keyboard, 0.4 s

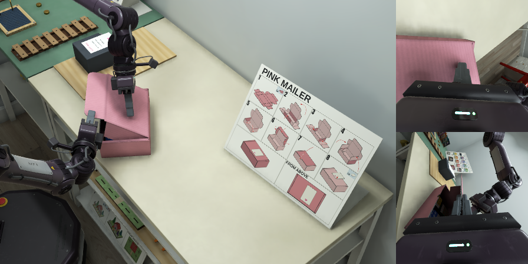R -321 1124 1136, 1 2 100, 28 -96 2, 2. L -214 1162 1189, 7 89 -45, 7 -45 -89, 0. Base. Camera 2090, 0 73 69, 100 0 0

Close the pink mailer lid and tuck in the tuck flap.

R> a3 f14 i1 l16 x2 L> a1 f1
